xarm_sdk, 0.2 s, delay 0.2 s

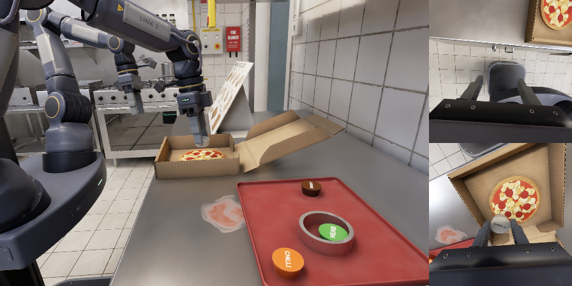R 500 -13 972, 14 -4 -99, 26 96 0, 41. L 282 220 1001, 14 -14 -98, -1 -99 14, 71. Base. Camera 511 -633 1170, 4 94 -33, 100 -5 -4
right.set_servo_cartesian([500.1, -13.3, 971.6, -179.7, 8.2, 164.8])
right.set_gripper_position(318)
left.set_servo_cartesian([282.3, 220.4, 1001.0, 171.9, -8.1, 0.3])
left.set_gripper_position(547)
base.move(0.0, 0.0, 0.0)

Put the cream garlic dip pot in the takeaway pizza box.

right.set_servo_cartesian([439.3, 62.5, 958.3, -179.9, 7.9, 170.3])
right.set_gripper_position(306)
left.set_servo_cartesian([282.4, 220.3, 1001.0, 172.0, -8.1, 0.3])
base.move(0.1, 0.0, 0.0)
